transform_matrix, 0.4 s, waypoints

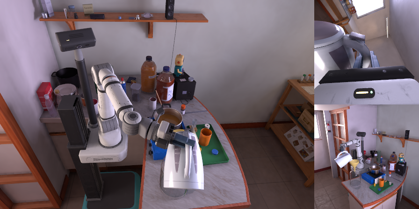R 444 -492 1486, 92 -38 -13, 4 -24 97, 21. Base. Camera 275 -935 2037, 8 77 -63, 100 -7 4
matrix: 0.400 0.036 0.916 0.444 0.892 -0.242 -0.381 -0.492 0.208 0.969 -0.130 1.486; gripper: 0.021
base: 0.000 0.000 0.000

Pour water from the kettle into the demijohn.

matrix: 0.400 0.033 0.916 0.443 0.894 -0.234 -0.382 -0.491 0.201 0.972 -0.123 1.489; gripper: 0.000
